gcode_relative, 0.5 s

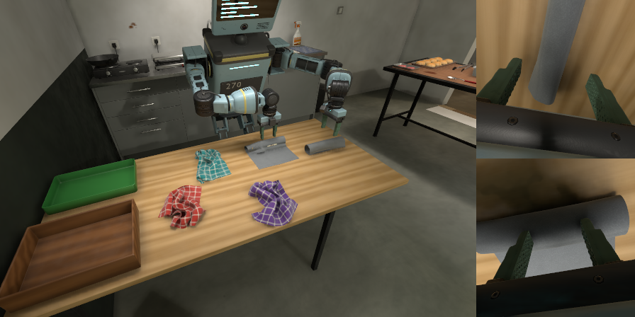R 443 14 66, 1 -1 -100, 1 100 -1, 60. L 585 278 113, -1 -1 -100, -100 0 1, 80. Base. Camera 1370 -480 681, -76 26 -59, 35 94 -4

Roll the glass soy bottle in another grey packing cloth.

T1 G91 G1 X0.2 Y0.0 Z-6.1
